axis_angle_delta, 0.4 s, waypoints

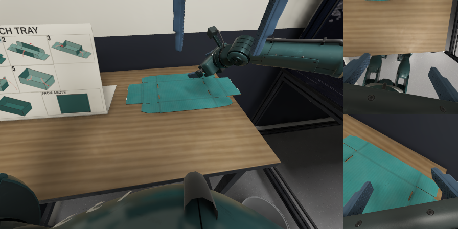R 664 -25 911, 68 47 -56, 72 -56 41, 110. L 351 -26 1099, 0 0 -100, 0 -100 0, 110. Base. Head 8 46. Camera 109 12 1177, 69 10 -72, 14 -99 0

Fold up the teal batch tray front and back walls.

right position: -0.4 -1.5 -2.1; rotation: -0.36 0.58 -0.73 15.4
left position: 0.0 0.0 0.0
base: 0.0 0.0 0.0
